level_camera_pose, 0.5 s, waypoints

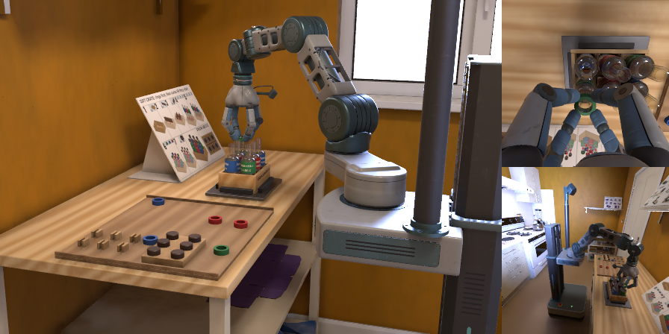R -22 372 1877, 0 100 0, -88 0 -48, 30, tips 0 -25 157, 25 0 157, 0 24 157, -25 0 157. Base. Camera 1331, 0 25 97, 100 -1 0
R495593719500600500412500452030t500500500i500500500m500500500r500500500 B500500500

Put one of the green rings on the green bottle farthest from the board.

R495596719500600500412500452015t500505498i493500497m500492496r508500497
